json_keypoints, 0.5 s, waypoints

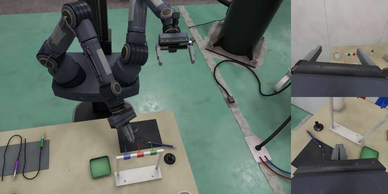R 479 166 104, 63 37 -68, 62 -77 16, 2. L 326 334 412, 100 0 -9, -1 -100 -8, 110. Camera 954 116 1054, -58 11 -80, 8 99 8
{"right": {"points": [402.4, 121.9, 185.7, 471.8, 174.3, 102.3, 485.3, 157.5, 105.8]}, "left": {"points": [206.9, 333.4, 423.4, 326.1, 268.9, 407.1, 326.8, 398.5, 417.6]}}

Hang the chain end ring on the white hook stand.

{"right": {"points": [376.7, 183.8, 175.3, 485.3, 228.9, 148.7, 492.4, 207.3, 150.8]}, "left": {"points": [207.5, 332.8, 423.5, 326.7, 268.3, 407.1, 327.4, 397.8, 417.8]}}
